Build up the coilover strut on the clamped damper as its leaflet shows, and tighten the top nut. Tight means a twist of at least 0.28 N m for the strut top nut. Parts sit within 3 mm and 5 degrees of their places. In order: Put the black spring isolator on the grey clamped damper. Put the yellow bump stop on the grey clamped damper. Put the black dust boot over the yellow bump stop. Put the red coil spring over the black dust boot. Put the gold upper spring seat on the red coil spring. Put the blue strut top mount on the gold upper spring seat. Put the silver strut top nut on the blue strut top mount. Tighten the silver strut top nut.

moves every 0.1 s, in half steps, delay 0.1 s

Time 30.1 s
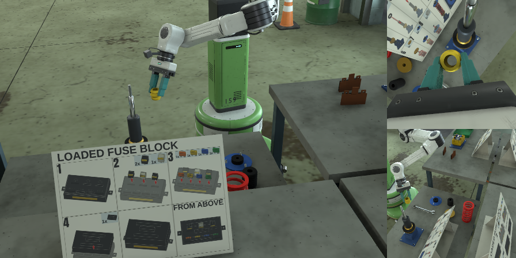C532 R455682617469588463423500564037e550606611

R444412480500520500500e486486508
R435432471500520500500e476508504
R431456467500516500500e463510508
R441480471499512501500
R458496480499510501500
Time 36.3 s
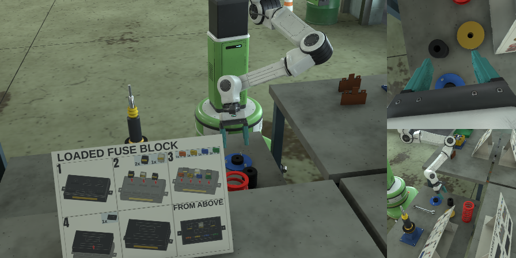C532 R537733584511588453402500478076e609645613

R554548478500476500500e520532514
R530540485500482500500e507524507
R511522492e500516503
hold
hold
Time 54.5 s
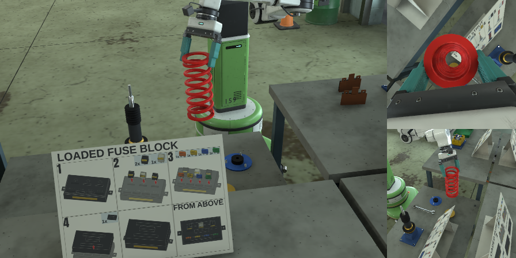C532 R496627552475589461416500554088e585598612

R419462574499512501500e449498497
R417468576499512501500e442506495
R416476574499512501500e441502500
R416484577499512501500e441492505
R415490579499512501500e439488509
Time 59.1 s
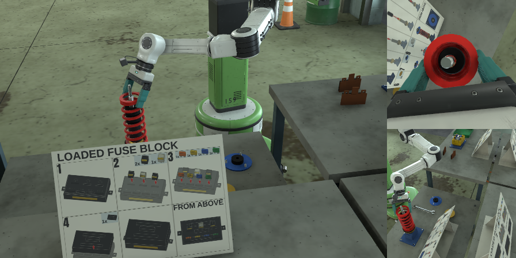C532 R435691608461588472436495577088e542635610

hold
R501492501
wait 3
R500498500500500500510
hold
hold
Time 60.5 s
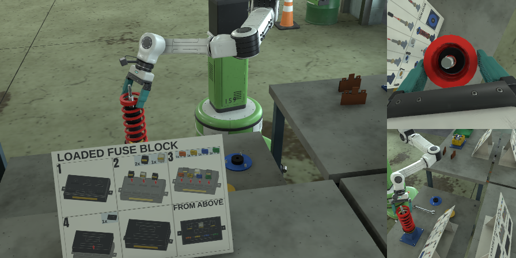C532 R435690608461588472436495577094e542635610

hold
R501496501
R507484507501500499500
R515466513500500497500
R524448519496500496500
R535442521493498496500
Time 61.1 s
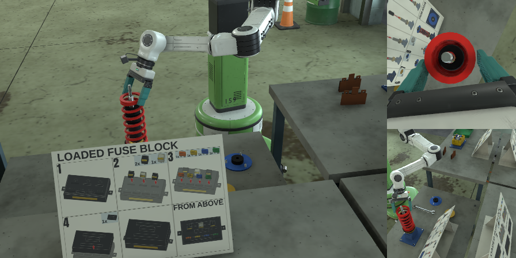C532 R437686610462588472436496577094e544631609

R561472522494494497500
R583510519499490499500
R592540513501490499500
R590556506501490499500
R588566498501490499500
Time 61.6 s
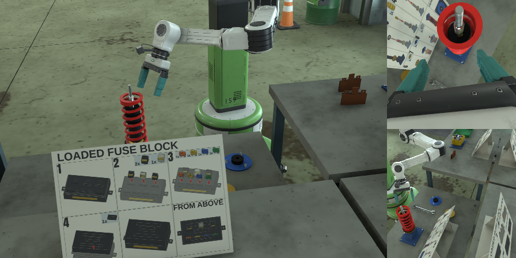C532 R453684615465588468432500573094e555630606

R586568494501490499500
R585568489503490497500e574534498
R585566484503490497500
R585564478500488497500
R584564477501490499500
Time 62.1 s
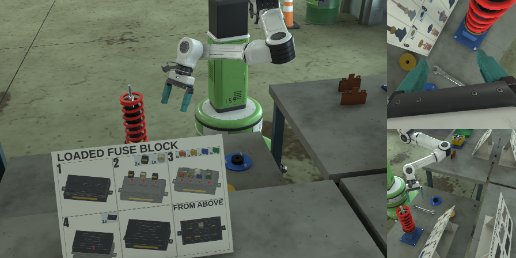C532 R476701612469589466425499566094e575640605

R582564472501490499500
R584562465501490499500e579530520
R581558460501490499500e576524523
R581558454501490499500e573522526
R577558450501490499500e568520526
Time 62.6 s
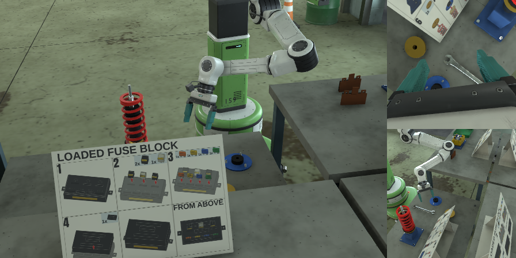C532 R498718604474589464419500559094e596649610

R574556444500490500500e559516526
R568556438500488500500
R561556434501488499500
R550562431501490499500
R540568430501490499500e506526511
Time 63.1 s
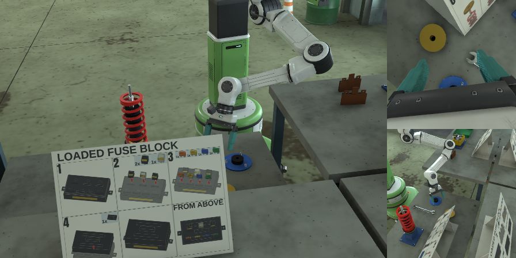C532 R517734588478590463414500550094e611655616

R526572438501490499500e489532506
R512572449500492500500e479538504
R502560465500494500500
R497542477500494500500
R496520490
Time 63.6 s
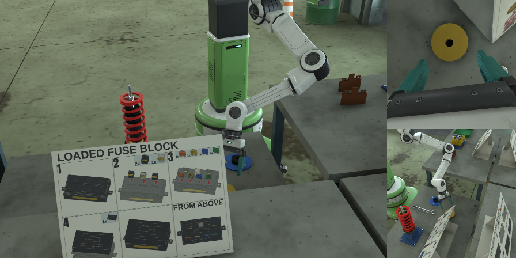C532 R523753573482591462410500543094e607665618

hold
R500498500
hold
R500504500
R499522499
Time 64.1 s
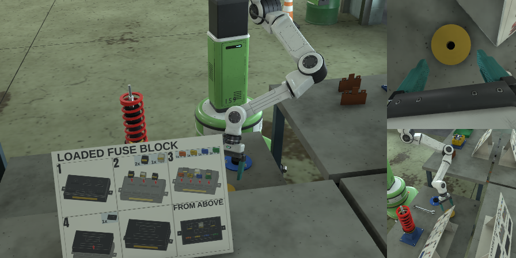C532 R523755572482591462409500542094e607666618

R497542497
R497554497
R497554494e482530507
R494538486
R490520482
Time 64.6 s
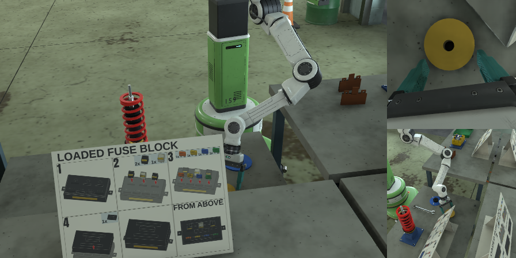C532 R522767570482591462409500542094e602673620

R490508479
R490502479
R493500484
hold
hold
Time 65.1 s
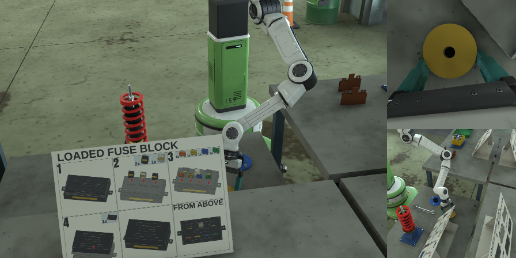C532 R520768566482591462409500542094e598673619

hold
R501500504500508500500
R506500506500518500500
R508500506500526500500
R508500500500528500500
R504500496500526500500e511496503
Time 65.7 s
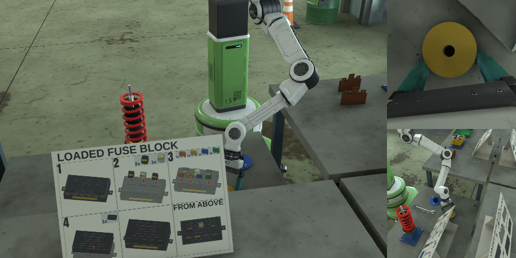C532 R521768567477591464416500554094e601670618

R500498494500520500500e510508507
R494498491500512500500e501512507
R490498490e496510504
R490500490
R492500491
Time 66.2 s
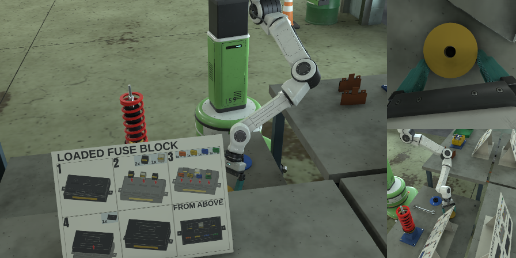C532 R520768565473591468423500564094e601672619

hold
R497500497
hold
hold
hold
R503500503500496500500
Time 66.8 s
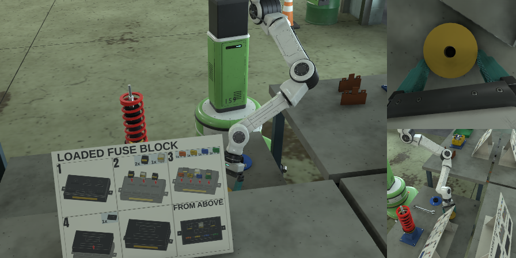C532 R519768564473591468423500564094e600672619

R503498506500490500500
R501498507500484500500
R499500504500480500500
R494502497500486500500
R493500490
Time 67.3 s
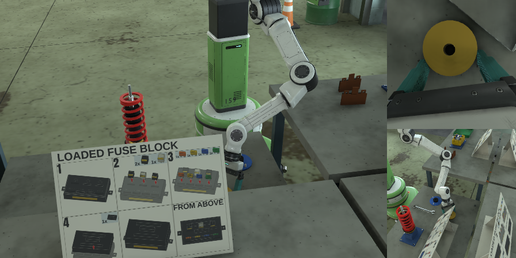C532 R519768565477591465416500554094e600676621

R492500489
R493498490
hold
hold
hold
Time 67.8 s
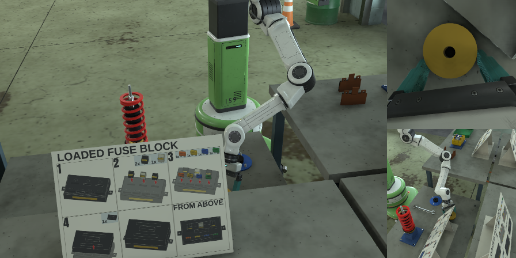C532 R518768563477591465416500554094e598676620

R504500501500506500500
R507500504500516500500
R508500503500524500500
R507498499500528500500
R504498496500526500500
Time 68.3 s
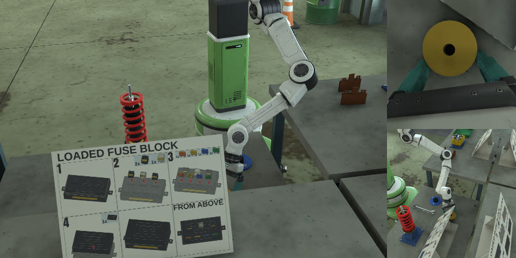C532 R519768563472591468425500566094e600672619

R499500496500522500500e492472483
R493500493500512500500
R490498490
R489498491
R492498491
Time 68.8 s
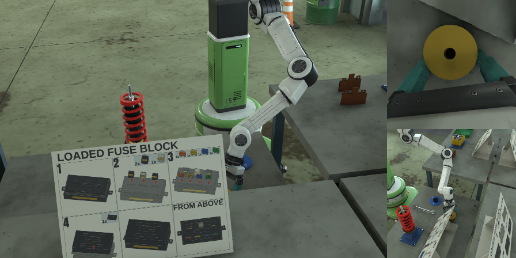C532 R518768561469591471432500574094e597668616

hold
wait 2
R500500500500500500460
R500500500500500500460
R500500500500500500460
hold
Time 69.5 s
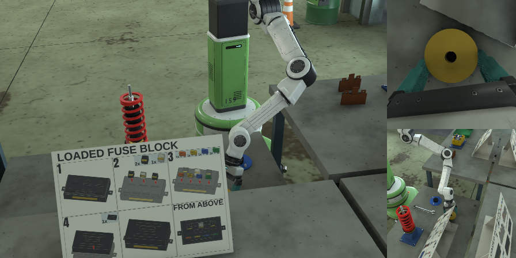C532 R517768560469591471432500574093e596668615

R500500500500500500490
R499500501500500500490
R499500501500500500490
hold
hold
R500500500
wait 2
R500478500
R500456500
R503432497500502500500
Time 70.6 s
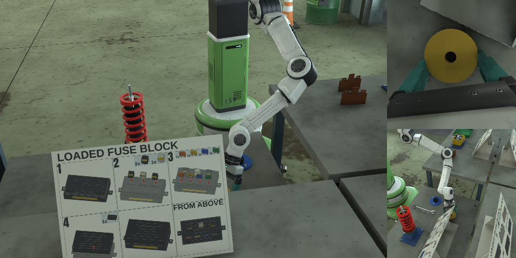C532 R517764560469591471432500573093e598666615

R506420500500504500500e526436486
R511402500500504500500e531420486
R513392504500506500500e534410489
R514386506500508500500e531406492
R513386507500508500500e527404496
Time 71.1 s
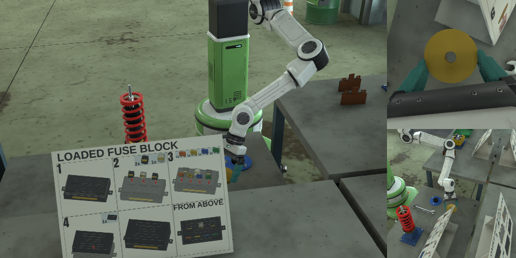C532 R519742561468591472435500576093e604650612

R508386509500506500500e523404500
R503386511500506500500e520404506
R496386516500508500500e510408507
R489386520501508501500e504408510
R479388524501506501500e497412511
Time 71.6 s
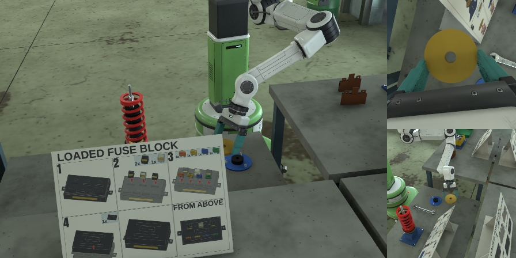C532 R520709565466591475441500581093e610620614

R472392528500506500500e489418511
R459398532500508500500
R446402536500508500500
R435412539500506500500e476472498
R426422545500506500500e469490491
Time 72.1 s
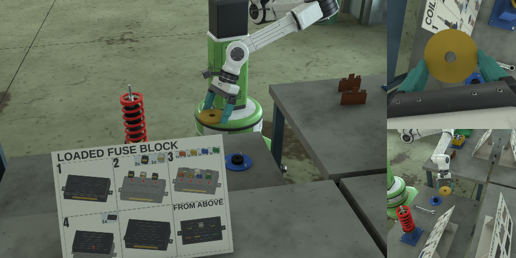C532 R510686572465591477445500584093e607605616

R420434545500506500500e461508483
R413440546500508500500e448502481
R409452547501508501500e434490484
R404458547499508501500
R402468549499506501500
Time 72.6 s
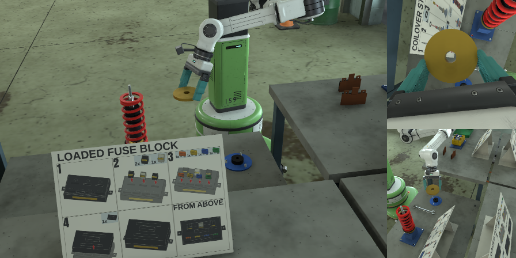C532 R485669586463591480451500587093e591602611

R399474549499506501500e414508484
R399482549500506500500e412528482
R398486550500508500500
R398492550499508501500
R398498547499506501500
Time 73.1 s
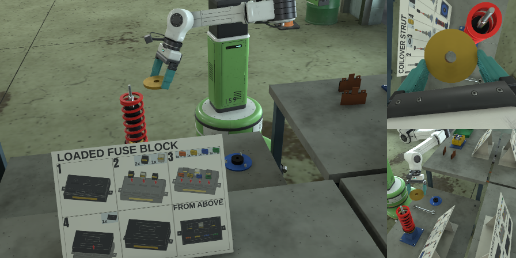C532 R458665599462591482457500590093e566605609

R404504545501506501500
R411506543501506501500
R430508535499504501500
R452508522499504501500
R476502510
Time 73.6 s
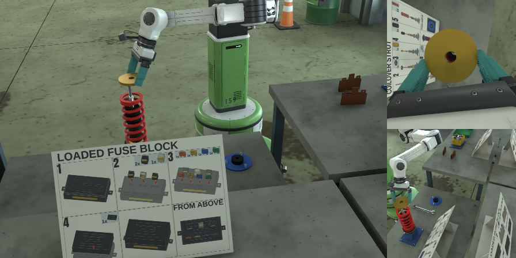C532 R437667609461591484461500592093e546608612

R493498504
hold
hold
R501510499
R501524499
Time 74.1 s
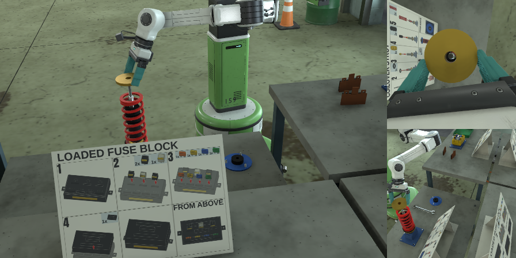C532 R436668609461591484462500592093e545609612

R501536499
R500540500
R500542500
R501538501
R501532501
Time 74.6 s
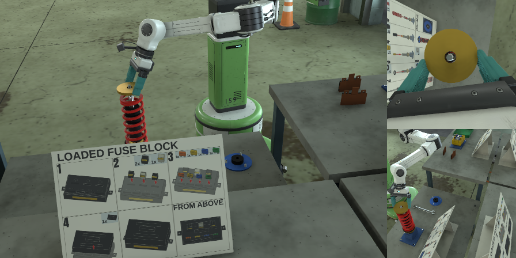C532 R436679609461591484462500592093e544615610

R500526500
R500522500
R501520501
R500510503
R500502503
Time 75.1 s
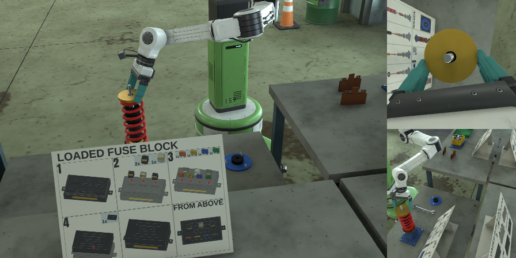C532 R437685609461591484461500592093e544618610

hold
hold
R500498500
hold
hold
hold
R500500500500500500510
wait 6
R517486509
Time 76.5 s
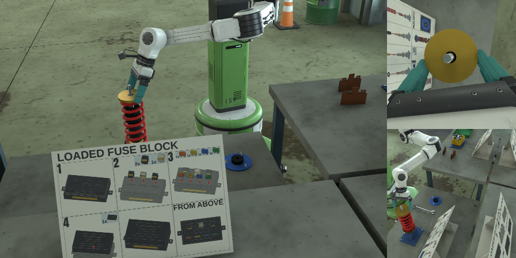C532 R436685609461591484461500592094e544618610

R535474516500498500500
R554466520500490500500
R565472520500480500500
R571500515500470500500
R571534509500464500500
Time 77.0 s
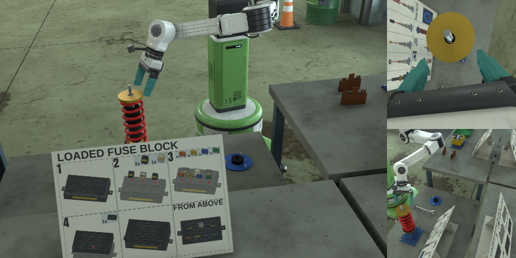C532 R449678613462590479452500588094e555613608

R565556503501462499500
R558564499501464499494
R555568496500464500500
R555570496500462500489e511538494
R554568498500462500500e511540494
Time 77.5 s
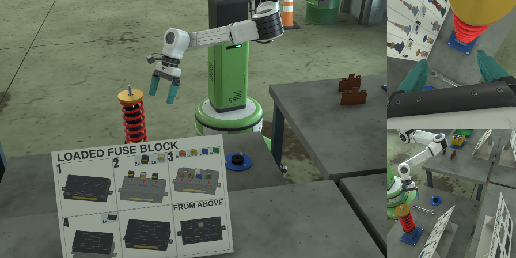C532 R465694613471591469425499567094e562622606

R555566499499462499484
R558566499500462500500
R559566500500464500495
R562564500500464500500
R564562499500462500495
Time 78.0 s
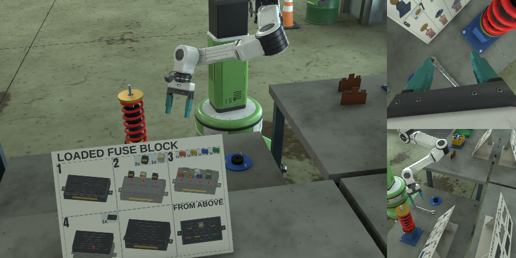C532 R480712613484591461407500537073e567635605

R566560502500462500500e524542502
R569556505499462499495
R572552505499464499500
R572550505501464499500
R575546508501462499500
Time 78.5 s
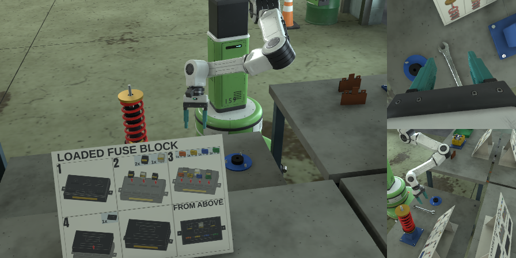C532 R497726613497591458400500507063e573645606

R576544509500462500500
R579542509500462500500e548534512
R581538508500462500497
R582534509500464500500
R582534512500464500500
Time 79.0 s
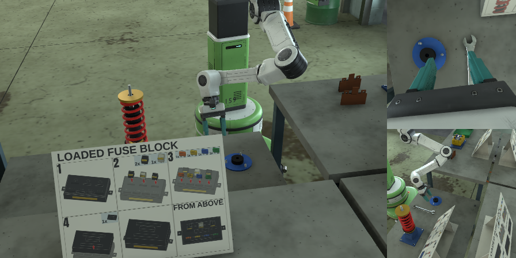C532 R519739616513591460405500469063e589657610

R575536508500464500500
R568536503500468500500e545522520
R550534499501474499500
R528528497501482499500
R511516497
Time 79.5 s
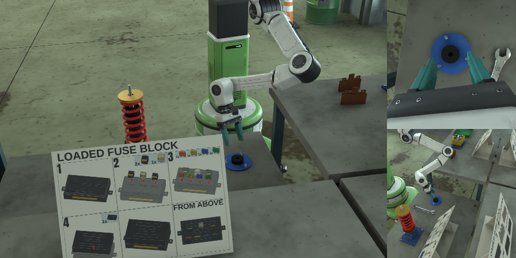C532 R536748617523591466417500444060e599664615

R504504499499498499500
hold
R499500501500500500500
R499502499
R501518496e510524513
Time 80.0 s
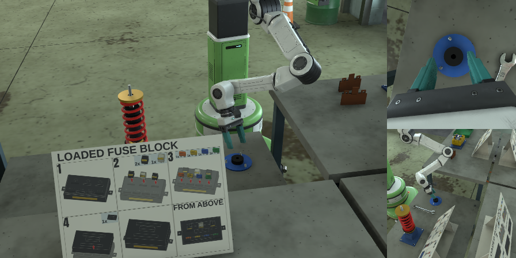C532 R537749616524591466419500442060e599664615

R504538493e515544524
R507550490e510540521
R507552490
R504546493
R501536496e504530518
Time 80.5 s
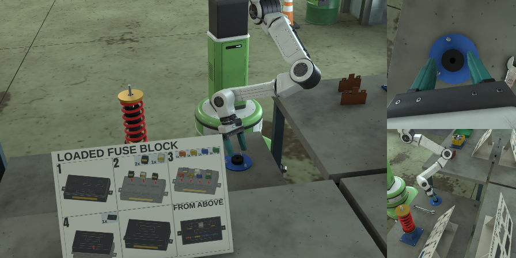C532 R538759614525591466419500442060e601672619

R500530500e508534523
R500524500e507532521
R500514500
hold
hold
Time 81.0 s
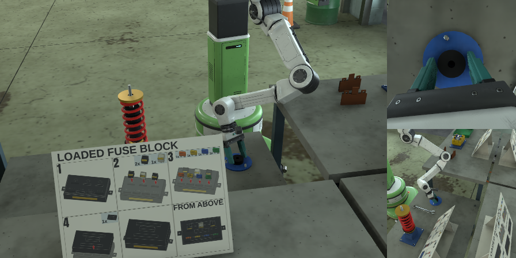C532 R538767614524591466419500442060e602679623

R500500500500500500460
R500500500500500500460
R500500500500500500460
R500498500500500500460
R500498500500500500490
R500498500500500500490
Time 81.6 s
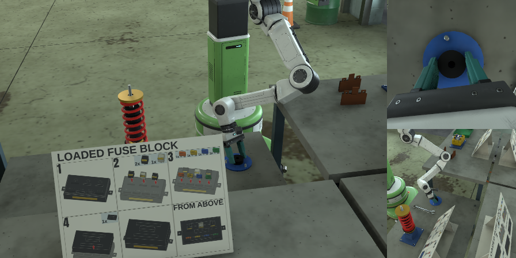C532 R538767614524591466419500442052e602679623

R500498500500500500490
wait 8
R500476500
R500452500
R497432497500502500500
R493418496500506500500
R485402487500508500500e504450476
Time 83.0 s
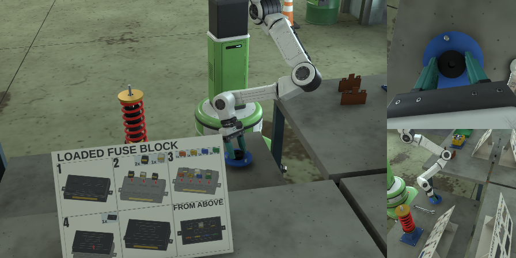C532 R538758614524591466418500442052e604676622

R476394481500510500500e497444472
R468394476500510500500e487444470
R462396473500510500500e479444470
R455396471499512499500
R449398471499512499500
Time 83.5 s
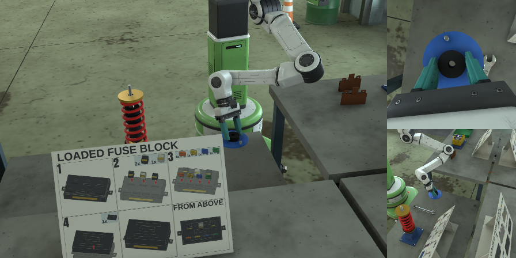C532 R532732608521591464414500449052e602662615

R445402470500510500500e455416466
R441404471500510500500e449400466
R435406474499510501500e442392473
R431408478500510500500e442408481
R428410481500512500500
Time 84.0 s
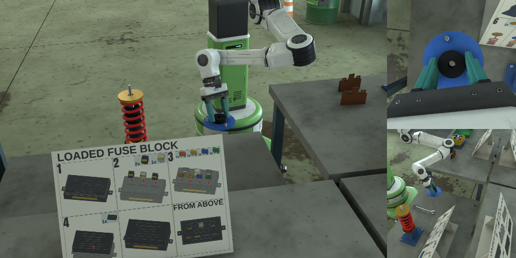C532 R515704600517591462409500459052e587635606

R424414485500512500500e438426494
R419416487499510501500e429414500
R414420492499510501500e425430504
R411426498499510501500
R408432504500512500500
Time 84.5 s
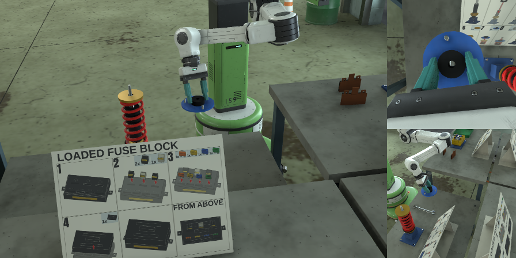C532 R494682597513591461405500469052e568618606

R404438508500512500500
R400444512499510501500
R395452516499510501500
R394460520499512501500
R391468523499512501500
